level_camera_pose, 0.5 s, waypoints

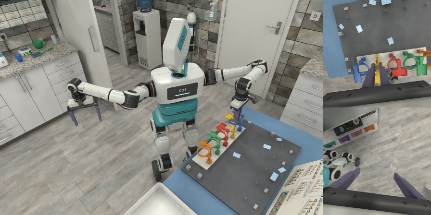R -478 844 909, 0 100 0, -96 0 -27, 128. L 412 892 928, 3 100 0, -70 2 -71, 14. Base. Camera 1079, -3 64 77, 100 5 0
R381711477500600500404500473128 L603723482503600500430502429014 B500500500

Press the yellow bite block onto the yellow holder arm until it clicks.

L603729482503600500430502429000
